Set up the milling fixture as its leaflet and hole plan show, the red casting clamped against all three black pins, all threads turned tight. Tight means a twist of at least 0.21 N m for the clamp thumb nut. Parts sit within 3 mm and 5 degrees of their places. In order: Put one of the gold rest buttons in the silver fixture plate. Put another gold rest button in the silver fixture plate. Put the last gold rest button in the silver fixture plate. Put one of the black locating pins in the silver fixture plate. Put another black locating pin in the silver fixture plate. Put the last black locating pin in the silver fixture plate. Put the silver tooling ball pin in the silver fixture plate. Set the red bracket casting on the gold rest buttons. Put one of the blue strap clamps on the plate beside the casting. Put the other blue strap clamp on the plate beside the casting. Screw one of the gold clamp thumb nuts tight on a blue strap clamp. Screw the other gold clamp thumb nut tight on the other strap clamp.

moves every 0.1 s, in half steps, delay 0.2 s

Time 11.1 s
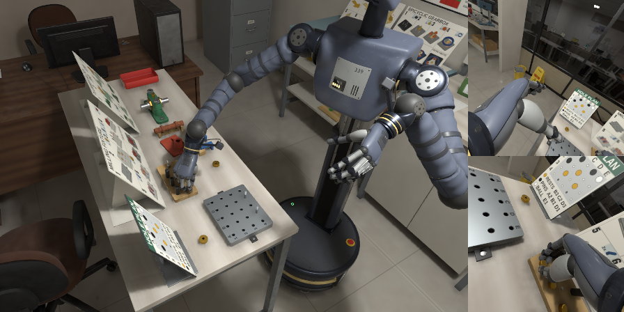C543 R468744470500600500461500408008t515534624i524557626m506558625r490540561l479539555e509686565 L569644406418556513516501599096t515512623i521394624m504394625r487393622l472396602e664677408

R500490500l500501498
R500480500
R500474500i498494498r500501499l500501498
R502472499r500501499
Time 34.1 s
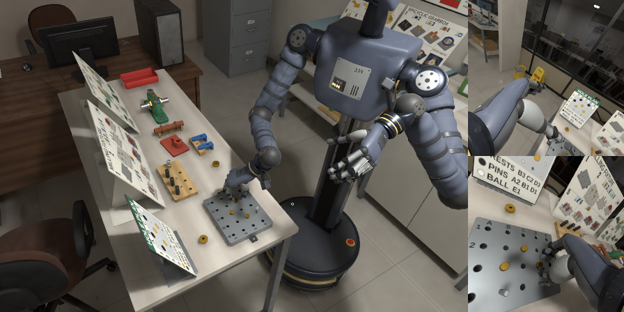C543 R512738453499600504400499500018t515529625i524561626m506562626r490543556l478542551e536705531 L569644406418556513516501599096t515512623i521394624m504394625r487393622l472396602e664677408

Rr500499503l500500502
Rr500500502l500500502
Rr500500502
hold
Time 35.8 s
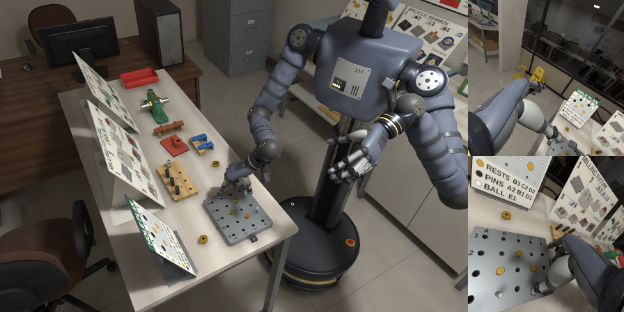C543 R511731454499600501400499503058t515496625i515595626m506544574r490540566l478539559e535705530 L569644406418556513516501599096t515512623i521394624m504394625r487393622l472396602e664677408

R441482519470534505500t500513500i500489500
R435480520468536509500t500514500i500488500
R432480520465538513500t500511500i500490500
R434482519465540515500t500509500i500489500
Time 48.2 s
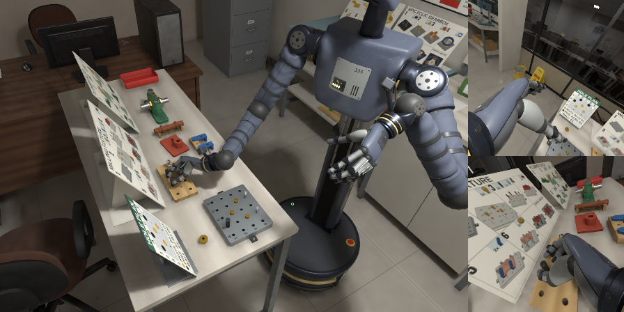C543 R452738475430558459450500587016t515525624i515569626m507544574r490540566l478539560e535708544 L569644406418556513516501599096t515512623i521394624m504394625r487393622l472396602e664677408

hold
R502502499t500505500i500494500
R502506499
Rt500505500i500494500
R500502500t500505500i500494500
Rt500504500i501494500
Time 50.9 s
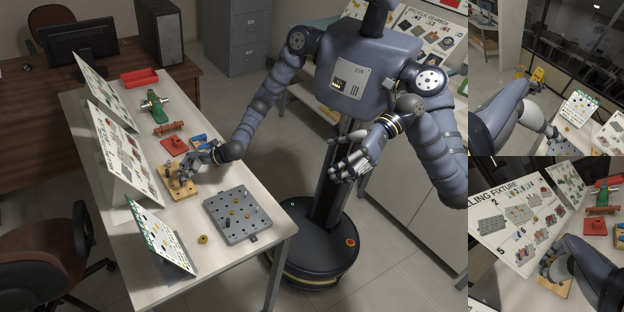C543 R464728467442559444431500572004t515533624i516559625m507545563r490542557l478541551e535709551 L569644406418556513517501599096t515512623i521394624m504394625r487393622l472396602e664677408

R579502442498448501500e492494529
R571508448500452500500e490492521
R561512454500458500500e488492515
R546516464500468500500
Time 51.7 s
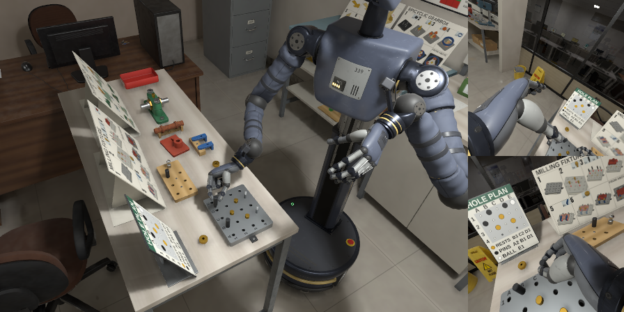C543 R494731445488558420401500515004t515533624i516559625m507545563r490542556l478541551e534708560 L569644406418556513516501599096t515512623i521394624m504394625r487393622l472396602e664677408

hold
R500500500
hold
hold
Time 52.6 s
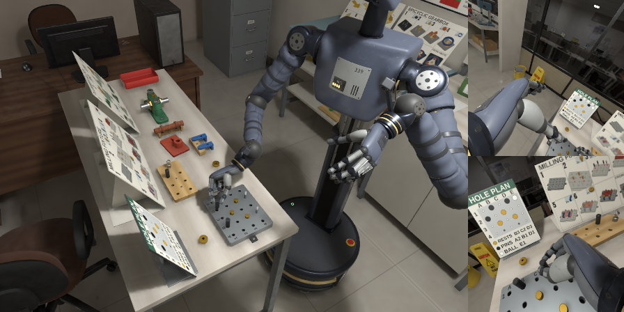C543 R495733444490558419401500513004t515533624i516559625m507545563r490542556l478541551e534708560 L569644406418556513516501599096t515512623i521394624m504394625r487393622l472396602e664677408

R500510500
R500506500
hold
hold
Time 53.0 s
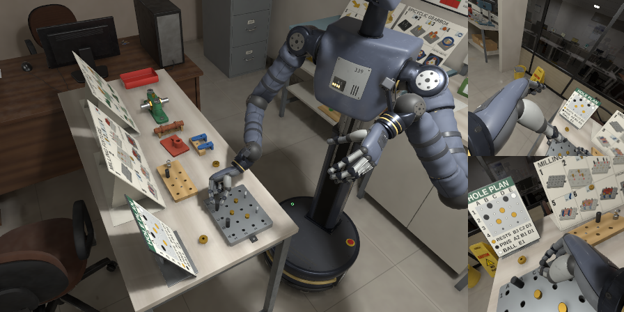C543 R495735444490558419401500513004t515533624i516559625m507545563r490542556l478541551e535708560 L569644406418556513516501599096t515512623i521394624m504394625r487393622l472396602e664677408

R500510500
R500516500
R500512500
hold
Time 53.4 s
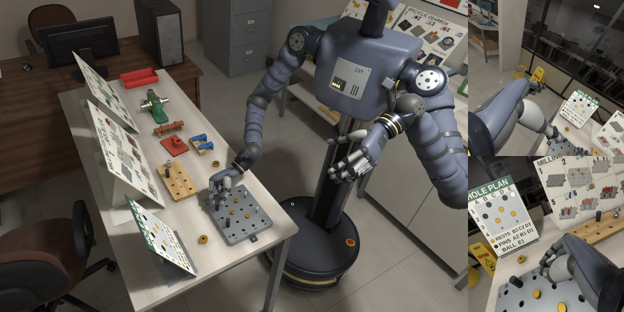C543 R495737444490559420401500513004t515533624i516559625m507545563r490542556l478541551e535708560 L569644406418556513516501599096t515512623i521394624m504394625r487393622l472396602e664677408

hold
Rt501509497i501492497r500501500
R500498500t500503499i500497499
R500496500t500499500i500501500r500499500
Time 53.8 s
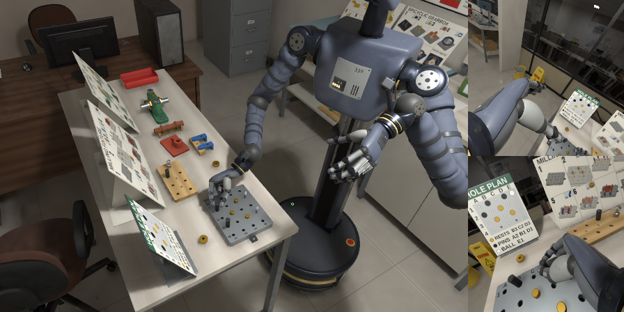C543 R495738444490558419401500513004t515533624i516559625m507545563r490542556l478541551e536709560 L569644406418556513516501599096t515512623i521394624m504394625r487393622l472396602e664677408

R500494500t500498500i500502500r500499500
R500484500t500497500i500503500
R500474500t501496500i500504500e489494502
R500474500t500494500i499507500m500498503r500500503l500500503e487494501
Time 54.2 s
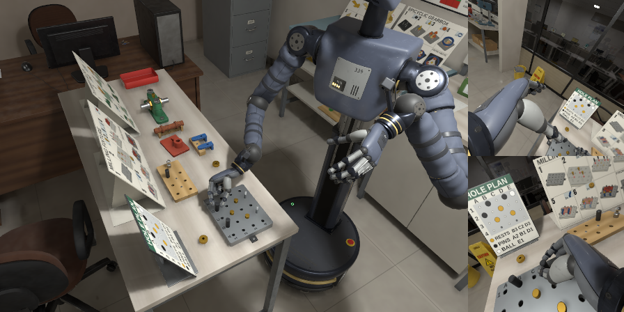C543 R495737444490559420401500513007t515531624i516561625m507545563r490542556l478541551e535709560 L569644406418556513516501599096t515512623i521394624m504394625r487393622l472396602e664677408

R500478500m500499504r500499503l500499503e491496501
R502486499m500500506r500499507l501498506e496498500
Rm500500504
R501500502m500498505l500500503
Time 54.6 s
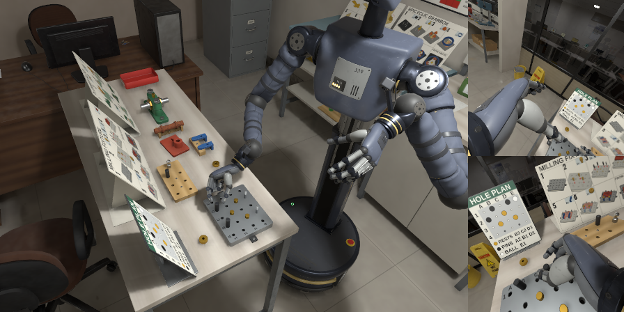C543 R495732444490558419401500513015t515525624i515568625m507544566r490541559l478541554e533708560 L569644406418556513516501599096t515512623i521394624m504394625r487393622l472396602e664677408

Rm499499504r500500502l500500502
Rm499499503r500500502l500500502
Rm500500502r500500502
R495496503500504500500m500501502
R486490511500508500500
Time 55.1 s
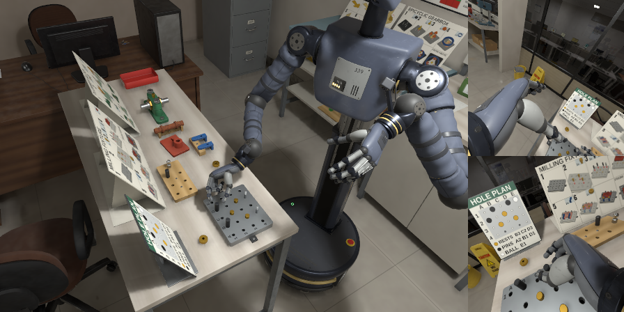C543 R495731445490558419401500513016t515525624i515569626m506543572r490540565l478539558e533708560 L569644406418556513516501599096t515512623i521394624m504394625r487393622l472396602e664677408

R473484524500516500500
R455478541500526500500
R442474554500534500500e500500507
R431474563500540500500e495498503
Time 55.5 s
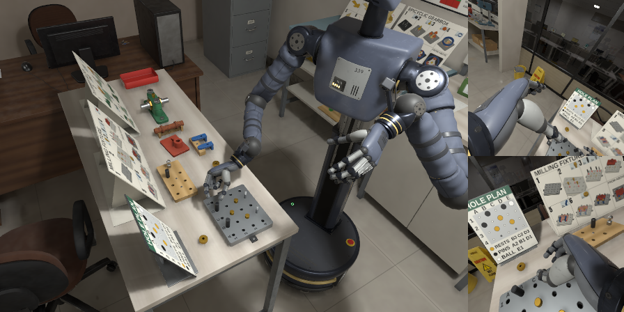C543 R492729447484559420402500519016t515525624i515569626m506543574r490541566l478539559e534708560 L569644406418556513516501599096t515512623i521394624m504394625r487393622l472396602e664677408

R423476566500544500500e498498497
R420480568500546500500e499498491
R420484568501546502500e496498486
R420490568501546502500e493498481
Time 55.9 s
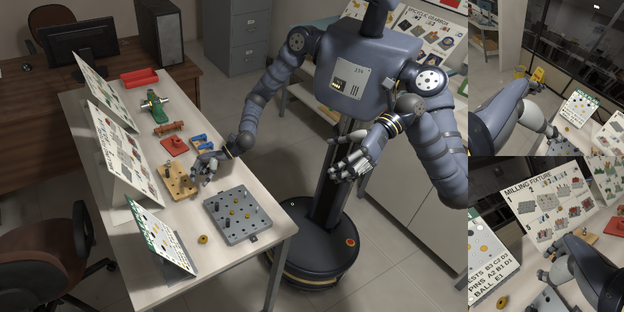C543 R476724461463558428411501546016t515525624i515569626m506543574r490541566l478539559e533707561 L569644406418556513516501599096t515512623i521394624m504394625r487393622l472396602e664677408

R422502567500546500500e492498477
R424514563500544500500e491496475
R435530554501536502500e493498474
R452550540500528500500e498500478
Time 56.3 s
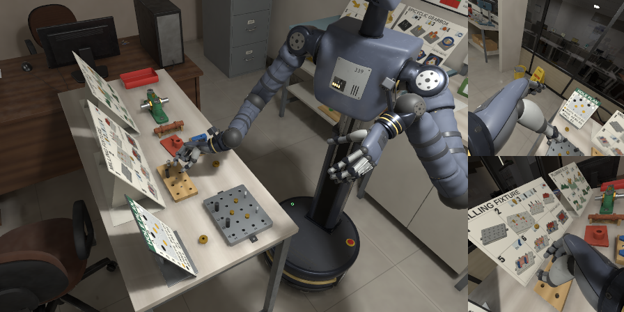C543 R458722476440558445432501574016t515525624i515569626m506543574r490541566l478539559e532707558 L569644406418556513516501599096t515512623i521394624m504394625r487393622l472396602e664677408

R472558523500518500500
R488554510
R498544504
R501528502
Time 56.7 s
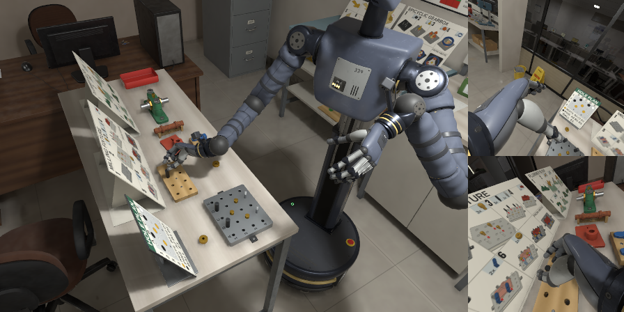C543 R446732485430558459450500586016t515525624i515569626m506543574r490541566l478539559e531707553 L569644406418556513516501599096t515512623i521394624m504394625r487393622l472396602e664677408

R502514499
hold
hold
hold
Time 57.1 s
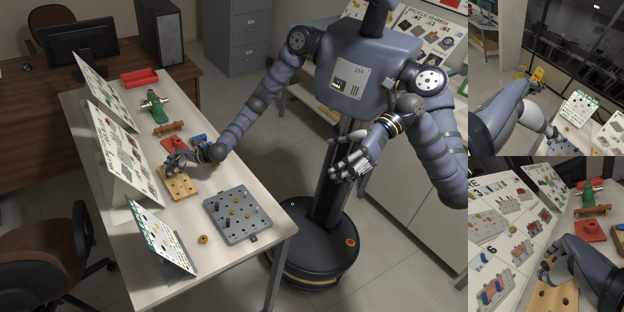C543 R446739486429558459450500587016t515525624i515569626m506543574r490541566l478539559e533707552 L569644406418556513516501599096t515512623i521394624m504394625r487393622l472396602e664677408

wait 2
R501502502t500505500i500494500
R501504502
R500504500t500505500i500494500
R500504500t500504500i501494500
Rt500504500i501494500
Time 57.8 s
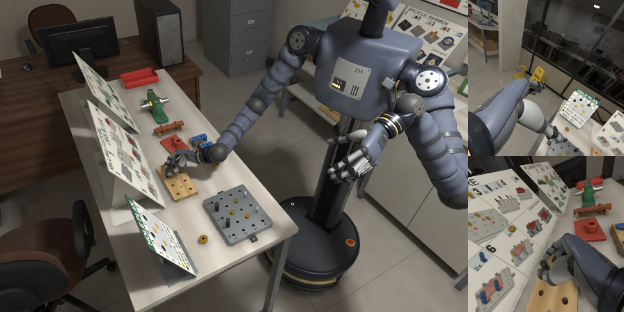C543 R446739486429558459450500587011t515528624i515565626m506543574r490541566l478539559e533708552 L569644406418556513516501599096t515512623i521394624m504394625r487393622l472396602e664677408

Rt500504500i501494500
Rt500501500i500498500
Rt500505499i501494498m500500499
Rt501509497i502490496m500500497r500500497l501500498
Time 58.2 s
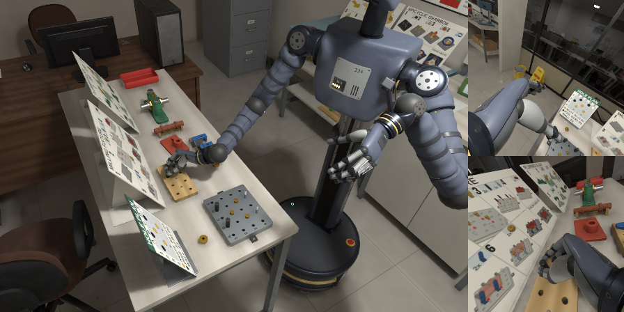C543 R446740486429558459450500587005t515531625i516560626m506544574r490541566l478539559e533708552 L569644406418556513516501599096t515512623i521394624m504394625r487393622l472396602e664677408

Rt501512496i502488495
Rm500500497r500500497l501500497
Rt501513496i501488496m500500497r500500497
Rm500500497l500500498
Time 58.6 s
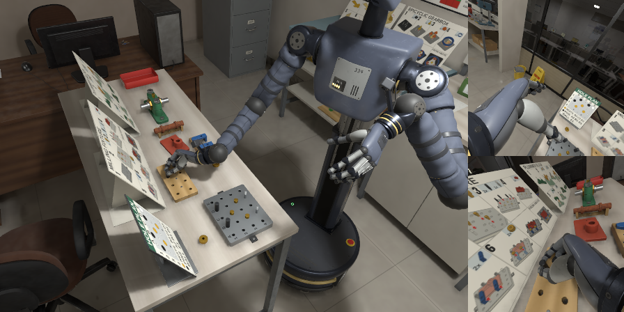C543 R446740486430558459450500587004t515532624i516558625m506544572r490541564l479539558e533708552 L569644406418556513516501599096t515512623i521394624m504394625r487393622l472396602e664677408

Rt501512497m500500497r500500497l500500498
R500498500
R500488500m500500497r500500497l500501498
R500478500
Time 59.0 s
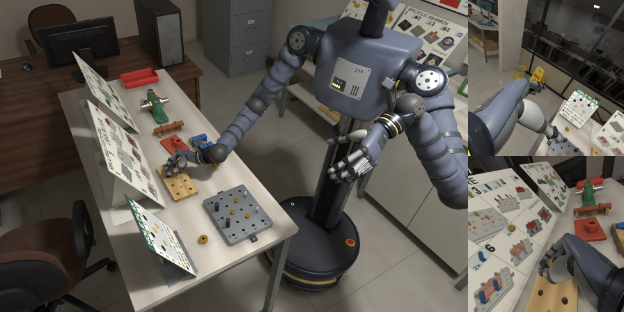C543 R446740486429558459450500587004t515532624i516558625m506544568r490540561l479540555e533708552 L569644406418556513516501599096t515512623i521394624m504394625r487393622l472396602e664677408

R500470500m500500497r500501498l500501498
R503466498
R514454489500494500500m500501497r499501499l500501498e494496509
R530446476500488500500e494496513
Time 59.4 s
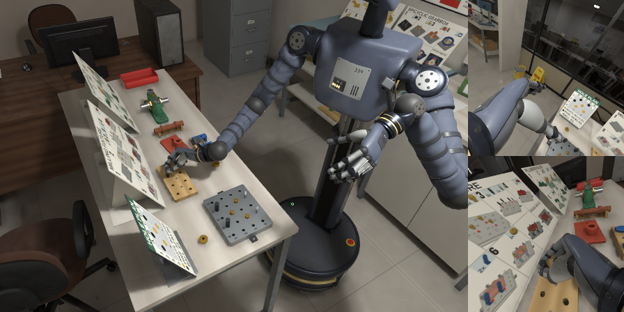C543 R446736486430558460450500587004t515532624i516558625m506544565r490541558l479541553e532707552 L569644406418556513516501599096t515512623i521394624m504394625r487393622l472396602e664677408

R548448460500480500500r499501499
R563456446500472500500
R572468438500468500500
R576476433498468501500e508504502
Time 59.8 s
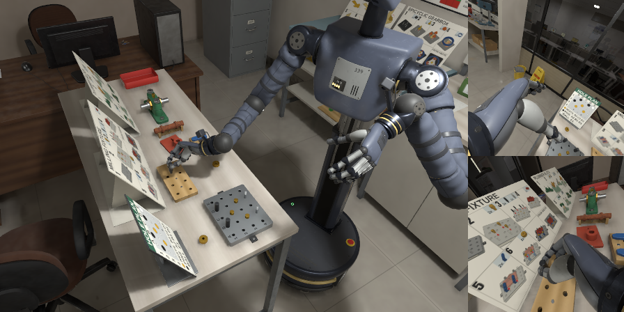C543 R452725481434558453443500582004t515532624i516558625m506545563r490542557l478542551e532707554 L568644406418556513516501599096t515512623i521394624m504394625r487393622l472396602e664677408

R577482432498466501500e507504500
R577486432500466500500e508504497
R578492433500466500500e509504492
R577496432500466500500e508504490
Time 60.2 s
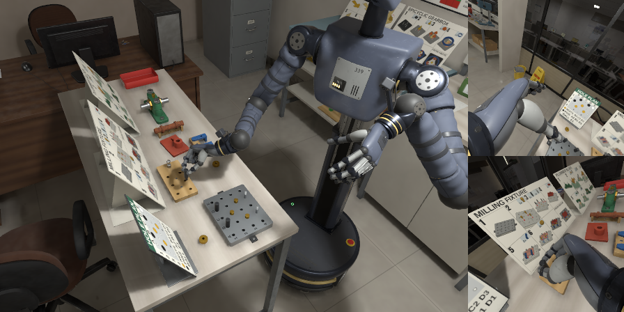C543 R469719466447558439425500566004t515532624i516558625m506545563r490542556l478542551e534708555 L569644406418556513516501599096t515512623i521394624m504394625r487393622l472396602e664677408

R579502431500464500500e509504487
R576502430500466500500e506504484
R577506432500466500500e507502481
R576512433500466500500e506502480
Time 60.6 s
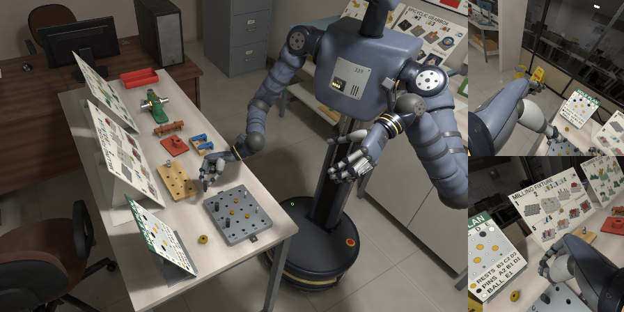C543 R487718450464558427410500544004t515532624i516558625m506545563r490542556l478542551e536709552 L569644406418556513516501599096t515512623i521394624m504394625r487393622l472396602e664677408

R574518434497466499500e506502480
R572522435499468498500e507500477
R563530443500472500500e507500477
R553534452500476500500e507500481
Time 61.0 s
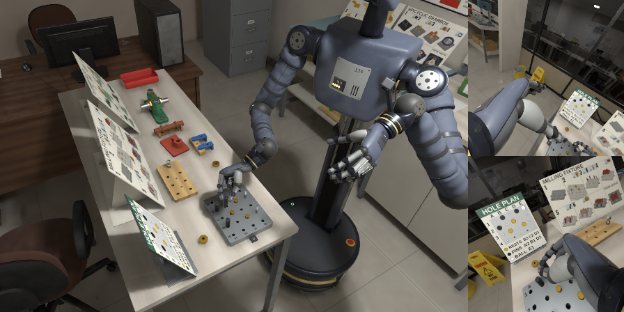C543 R505721435483558420402500520004t515532624i516558625m506545563r490542556l478542551e538710547 L569644406418556513516501599096t515512623i521394624m504394625r487393622l472396602e664677408

R536540467500482500500e507502488
R521538482500490500500e508502495
R510530494
R502516499
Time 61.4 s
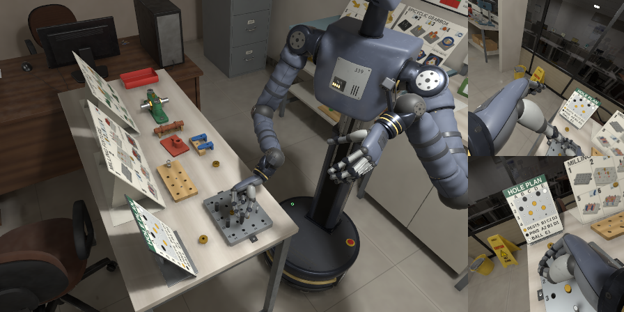C543 R517728424498558419400500502004t515532624i516558625m506545563r490542556l478542551e540710543 L569644406418556513516501599096t515512623i521394624m504394625r487393622l472396602e664677408

R498508501
hold
hold
hold
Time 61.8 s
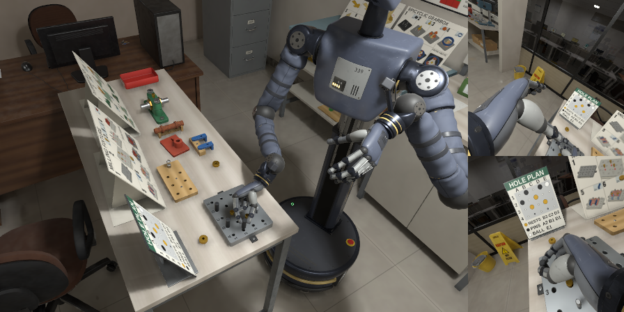C543 R518733423499558419400500501004t515532624i516558625m506545563r490542556l478542551e541710543 L569644406418556513516501599096t515512623i521394624m504394625r487393622l472396602e664677408

R501498502
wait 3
R500502500
R501504502500498500500t502513496i502489497r500501499
R501506502
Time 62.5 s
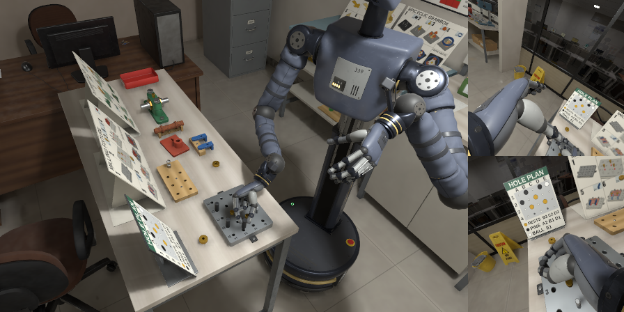C543 R518733423499558419400500501004t515532624i516558625m506545563r490542556l478542551e541710543 L569644406418556513516501599096t515512623i521394624m504394625r487393622l472396602e664677408

R501508502
R501510502
R500508500
R500504500
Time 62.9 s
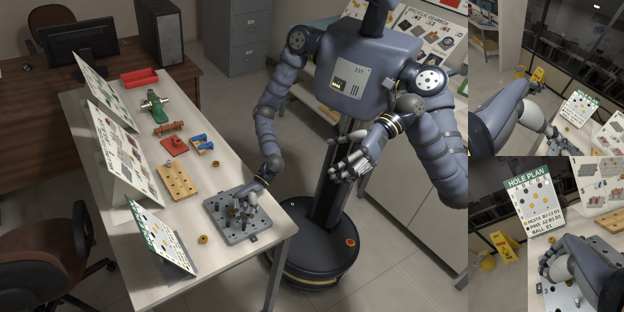C543 R519734424500558419400500500004t515533624i516559626m506545563r490543556l478542551e541711543 L569644406418556513516501599096t515512623i521394624m504394625r487393622l472396602e664677408

hold
hold
R501508502
R500516500
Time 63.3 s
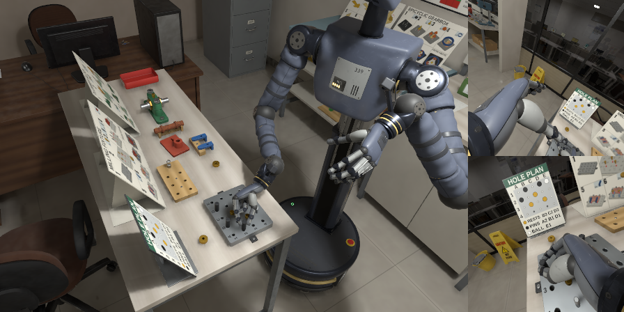C543 R518736424500558419400500500004t515533624i516559626m506545563r490543556l478542551e542711543 L569644406418556513516501599096t515512623i521394624m504394625r487393622l472396602e664677408

R500512500
hold
hold
Rt501506499i501494498
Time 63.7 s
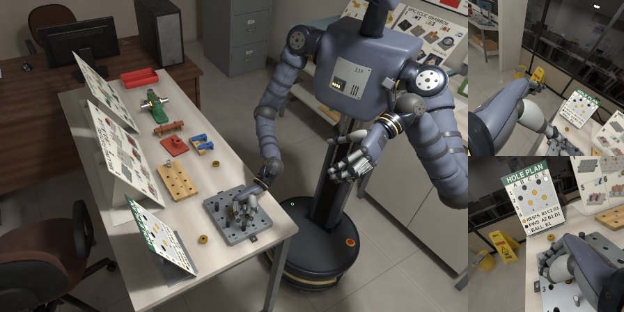C543 R518738424500558419400500500004t515533624i516559626m506545563r490543556l478542551e542711543 L569644406418556513516501599096t515512623i521394624m504394625r487393622l472396602e664677408

R500498500t500499500i500499500
R500496500t500499500i500501500
R500492500t500498500i500503500
R500478500t500497500i499504500
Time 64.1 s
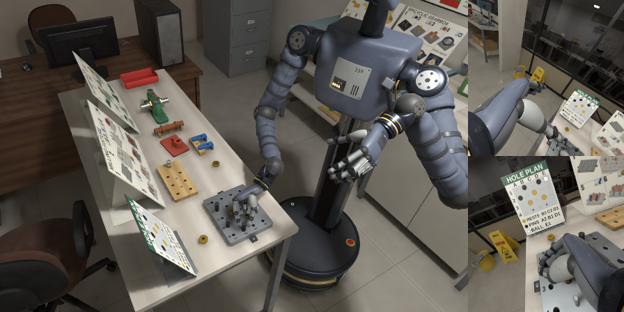C543 R518738424500558419400500500005t515532625i516559626m506545563r490543556l478542551e542711543 L569644406418556513516501599096t515512623i521394624m504394625r487393622l472396602e664677408

R501462502t500493500i499510499m500500502r500499502l500499501e486496500
R501458502i499508499m500497504r501497503l501497503e485494498
R500464500t500497500m500500505r500498506l501498505e489496498
R499480498i500501500m500499507r500499504
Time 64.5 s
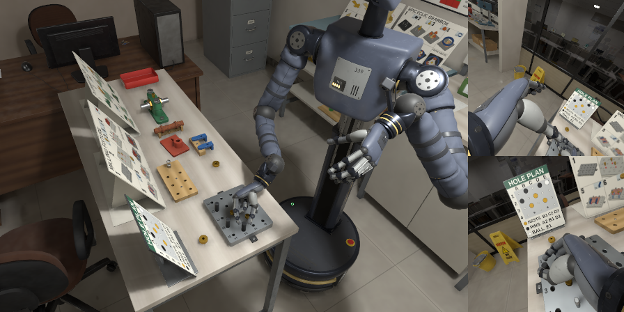C543 R519733424500558419400500500012t515528625i516564626m506545563r490542556l478541551e541711543 L569644406418556513516501599096t515512623i521394624m504394625r487393622l472396602e664677408

R500494500m500500506l500500502
Rm500500502r500500502l500500502
Rm500500502r500500502
Rm500500502r500500502
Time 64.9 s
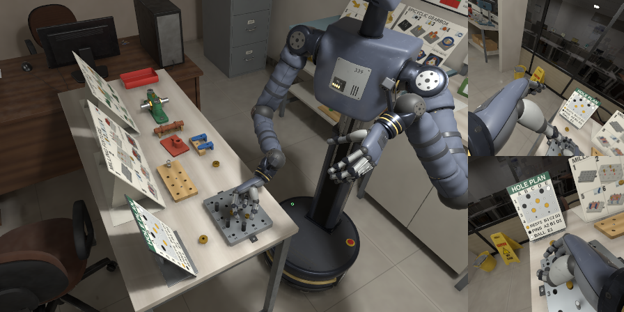C543 R519728424500558419400500500016t515525625i515570626m507543571r490540561l479539556e539710543 L569644406418556513516501599096t515512623i521394624m504394625r487393622l472396602e664677408

Rt500496501i500505501m499500507r500500502l500500502
Rt500485502i500515502m499502521r500500502
Rt500473501i503525501m498528545r500500502
Rt500469498i507528498m498553546l501500501
Rt500477496i508521496m501554528
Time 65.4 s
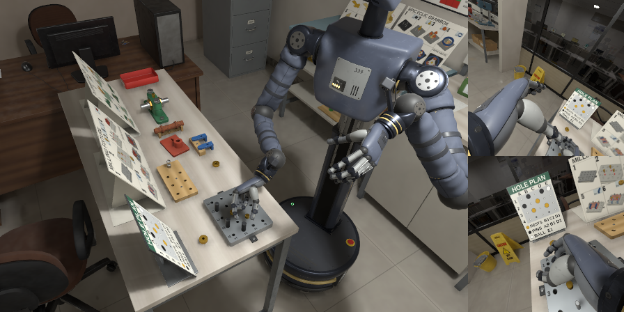C543 R519728424500558419400500500024t515520626i515576627m506543580r490540565l478539558e539710543 L569644406418556513516501599096t515512623i521394624m504394625r487393622l472396602e664677408

Rm502538507
Ri502504499m502517500
hold
hold
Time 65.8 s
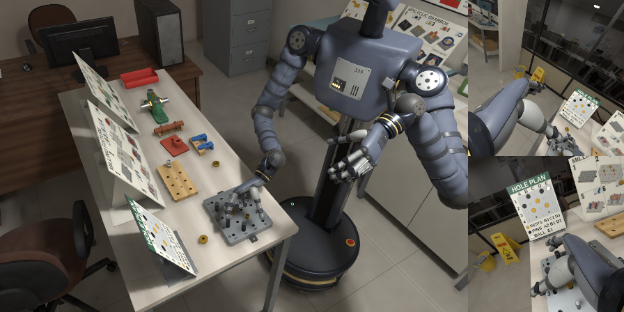C543 R519728424500558419400500500096t515489623i523604624m506599626r490540566l479539559e539710543 L569644406418556513516501599096t515512623i521394624m504394625r487393622l472396602e664677408

hold
R489498509502502499500t500512501i500494501m500494499
R478496521507504500500t500517502i500488501m500489500
R464494540514508500500t500516501i500487501m500489500
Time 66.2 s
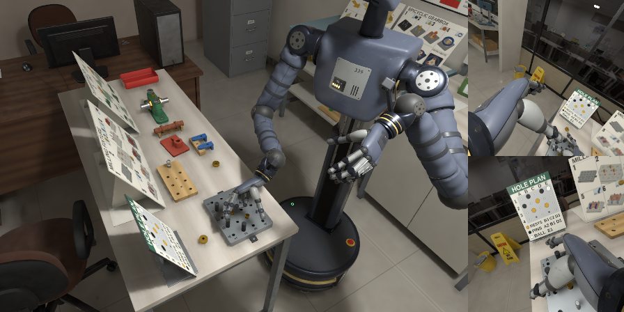C543 R519728424500558419400500500096t515488623i524606624m506606626r490540566l479539559e539710543 L569644406418556513516501599096t515512623i521394624m504394625r487393622l472396602e664677408

R449492554521512499500t500513500i500489500m500488500e470486524
R437492564524512497500t500511500i500489500m500488500e462482526
R430492569527514497500t500512500i500490500m500488500e461482528
R428492572527514497500t500512500i500489500m500488500e462480526
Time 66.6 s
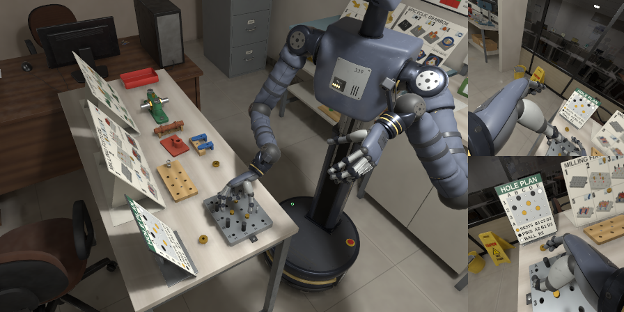C543 R511727432495566425400500506071t515506624i523591626m506593625r490540566l479539559e535708546 L569644406418556513516501599096t515512623i521394624m504394625r487393622l472396602e664677408

R426492573527516497500t500510500i500489500m500488500e463478524
R426494573527516494500t500508500i500488500m500488500e464476521
R426494573527514494500t500501500i500498500m500498500e465476520
R426494573527514494500t501507499i500496499m500496499r500500498l500500498e466474517
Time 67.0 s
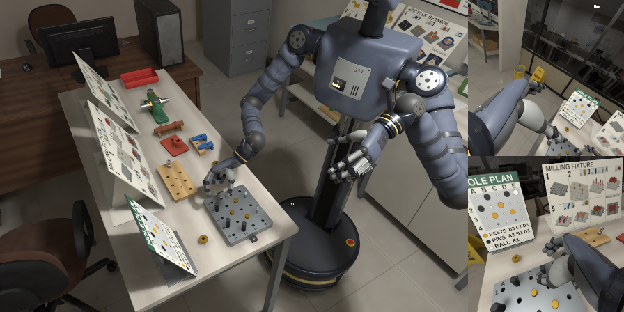C543 R495726448490579440401500517042t515520624i523577626m506577625r490540566l479539559e527704552 L569644406418556513516501599096t515512623i521394624m504394625r487393622l472396602e664677408

R426498573528516492500t500499500m500499500r500500501l500500501e466474514
R426500573528516492500t500503499i500495499m500496499r500500499l500501500e470472512
R426500573528516492500t500499500i500498500m500498500r500500501l500500501e471472511
R425502572525516491500t500503500i500500501e470472509
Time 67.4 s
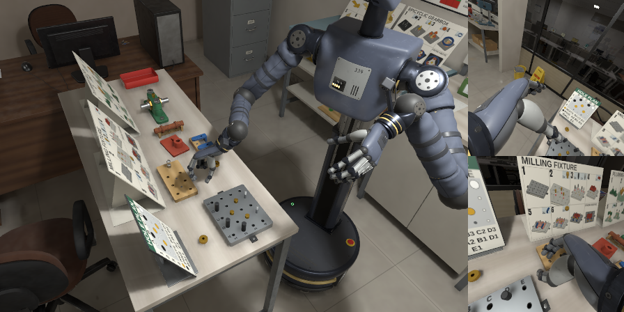C543 R478726465488590459404500528030t515526624i523570625m506571625r490540565l479539558e520699556 L569644406418556513516501599096t515512623i521394624m504394625r487393622l472396602e664677408

R425504572525516491500t500498501i500502501m500501501
R426508571526514488500t500503500i500499500m500498500
R428512570524514489500t500499500i500499500m500499500
R435518565522514490500
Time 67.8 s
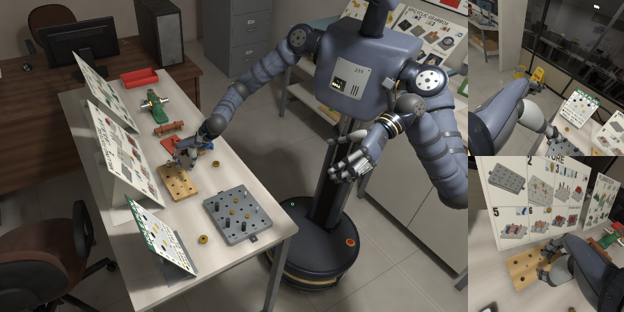C543 R462727482491597479408500539028t515526624i523570626m506569625r490540566l479539559e513693558 L569644406418556513516501599096t515512623i521394624m504394625r487393622l472396602e664677408

R443524555518512491500m500501500
R458536539513508494500
R475546523510504496500
R490548511
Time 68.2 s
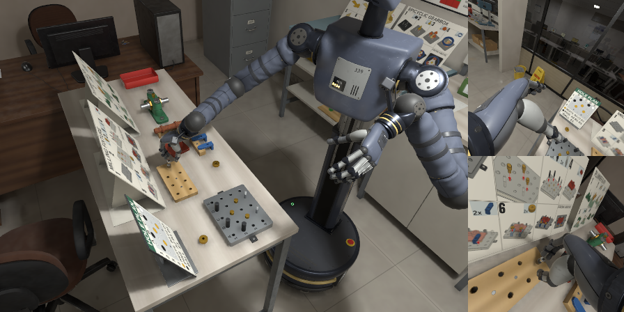C543 R447731496498600496412501548028t515525624i523569626m506568625r490540566l479539560e509688557 L569644406418556513516501599096t515512623i521394624m504394625r487393622l472396602e664677408

R498542504e503504498
R503530501
R500516500
R500508500
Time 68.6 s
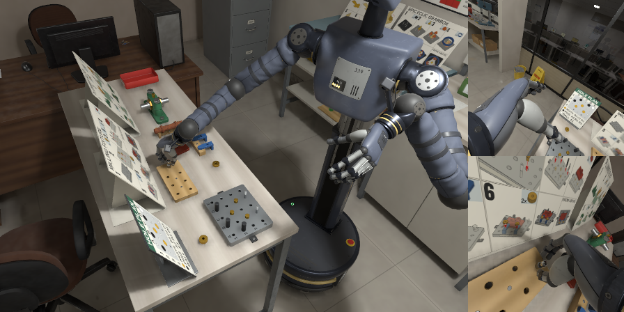C543 R444741499500600500413500550029t515525624i523569626m506569625r490540566l479539560e510689555 L569644406418556513516501599096t515512623i521394624m504394625r487393622l472396602e664677408

hold
R502500499
hold
hold
hold
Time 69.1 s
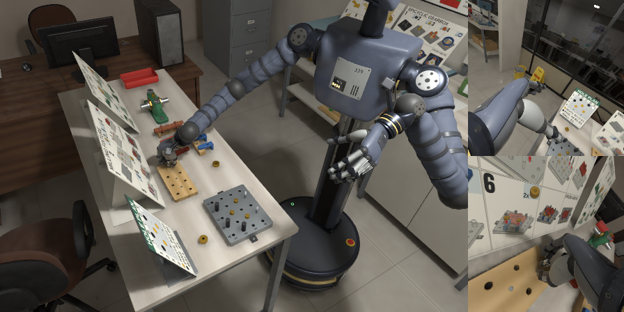C543 R444743499500600500413500550029t515525624i523569626m506569625r490540566l479539560e510689555 L569644406418556513516501599096t515512623i521394624m504394625r487393622l472396602e664677408

R500502500t500505500i500494500m500495500
R502506499
Ri500494500m500495500
R502502499t500504500i500494500m500495500
R500500500i500494500m500495500
Rt500504500i500494500m500495500
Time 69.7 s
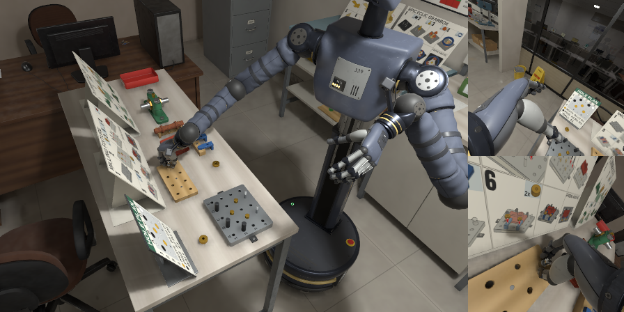C543 R444744499500600500413500550019t515529624i523563626m506564625r490540566l479539560e510690555 L569644406418556513516501599096t515512623i521394624m504394625r487393622l472396602e664677408

Rt500504500i500493499m500495500
Rt500499500i500498499m500495500
Rt500499500m500497500
Rt500506499i499496499m500499499
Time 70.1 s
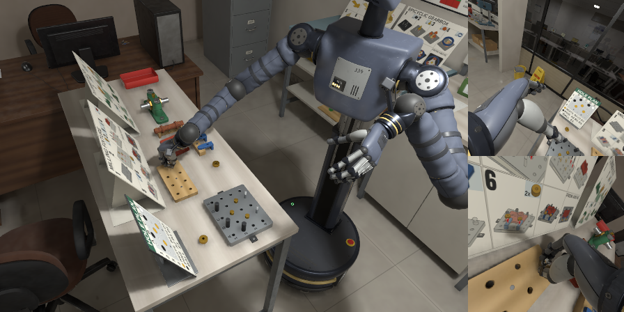C543 R444744499500600500413500550010t515532625i524557626m506558625r490540566l479539560e511690555 L569644406418556513516501599096t515512623i521394624m504394625r487393622l472396602e664677408

Rt501510497i499495499m500499498r500500497l500500498
Rl501500497
Ri499495499m500496499r500500497
Rt501507498i499494498r500500497l501501497
